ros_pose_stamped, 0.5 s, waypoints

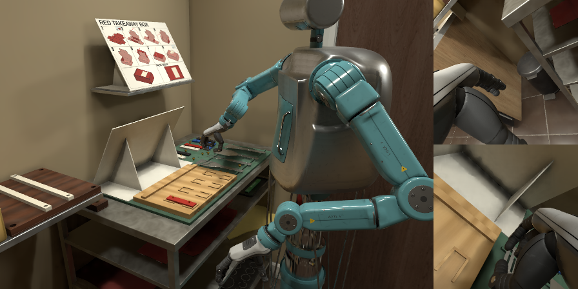R 358 -237 970, 1 3 -100, 86 -51 0, 9, tips 17 30 106, 18 64 108, 6 44 74. L 270 330 823, 0 0 -100, -100 0 0, 96, tips 15 12 123, 21 -106 124, 4 -106 125. Base. Camera 347 1008 1432, -1 -95 -32, -100 1 0
right_pose: {position: {x: 0.3576, y: -0.2375, z: 0.9704}, orientation: {x: -0.868, y: -0.496, z: -0.014, w: 0.010}}
right_gripper: {position: 0.0091}
right_thumb: {thumb_x: 0.0173, thumb_y: 0.0296, thumb_z: 0.1064}
right_index: {index_x: 0.0176, index_y: 0.0638, index_z: 0.1077}
right_middle: {middle_x: 0.0065, middle_y: 0.0436, middle_z: 0.0739}
left_pose: {position: {x: 0.2699, y: 0.3302, z: 0.8232}, orientation: {x: 0.707, y: -0.707, z: 0.000, w: 0.000}}
left_gripper: {position: 0.0960}
left_thumb: {thumb_x: 0.0152, thumb_y: 0.0120, thumb_z: 0.1231}
left_index: {index_x: 0.0212, index_y: -0.1056, index_z: 0.1242}
left_middle: {middle_x: 0.0041, middle_y: -0.1062, middle_z: 0.1253}
base: {forward: 0.0000, left: 0.0000, turn_left: 0.000}

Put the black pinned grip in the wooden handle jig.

right_pose: {position: {x: 0.3494, y: -0.2694, z: 0.9724}, orientation: {x: -0.869, y: -0.495, z: -0.011, w: 0.009}}
right_gripper: {position: 0.0088}
right_thumb: {thumb_x: 0.0173, thumb_y: 0.0295, thumb_z: 0.1062}
right_index: {index_x: 0.0181, index_y: 0.0642, index_z: 0.1077}
right_middle: {middle_x: 0.0064, middle_y: 0.0437, middle_z: 0.0741}
left_pose: {position: {x: 0.2692, y: 0.3302, z: 0.8239}, orientation: {x: 0.707, y: -0.707, z: 0.000, w: 0.000}}
base: {forward: -0.0001, left: -0.0002, turn_left: 0.000}
